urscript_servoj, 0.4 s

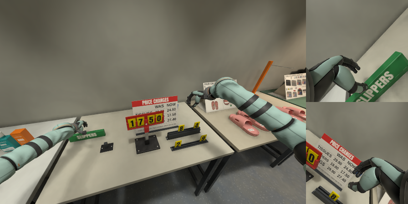R joints 65 60 -38 90 92 -73 49, 605 -215 313, 12 25 -96, 95 24 18, 22, tips 12 22 105, 20 57 105, 6 57 105. L joints 42 62 -46 68 44 -35 59, 627 483 90, 30 7 -95, -92 -24 -31, 40, tips 13 -13 105, 20 -66 105, 5 -65 105. Torso joints 325. Base. Camera 112 1 628, 86 0 -52, 0 -100 0
servoj([1.1274, 1.0421, -0.6671, 1.5706, 1.6067, -1.2697, 0.8540]) # right
rq_move(184) # right
set_thumb([0.012, 0.022, 0.105]) # right
set_index([0.020, 0.057, 0.105]) # right
set_middle([0.006, 0.057, 0.105]) # right
servoj([0.7367, 1.0907, -0.8092, 1.1801, 0.7712, -0.6135, 1.0354]) # left
rq_move(128) # left
set_thumb([0.013, -0.013, 0.105]) # left
set_index([0.020, -0.066, 0.105]) # left
set_middle([0.005, -0.065, 0.105]) # left
set_torso([0.325])
set_base([0.000, 0.000, 0.0000])

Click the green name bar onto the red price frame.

rq_move(183) # right
servoj([0.7114, 1.0206, -0.8055, 1.0925, 0.6908, -0.5418, 1.0275]) # left
